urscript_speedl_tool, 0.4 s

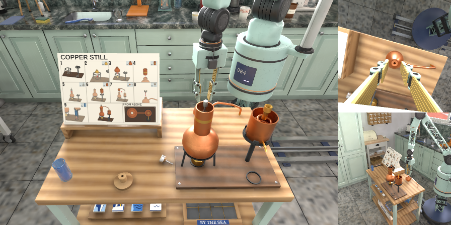R 160 564 780, 0 100 -1, 99 0 14, 42. Base. Camera 702, 0 65 76, 100 0 0

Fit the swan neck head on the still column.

speedl(in_tool([0.002, 0.001, 0.003, 0.00, 0.01, 0.00]), a=5)
rq_move(194)
set_base([0.000, 0.000, 0.000])
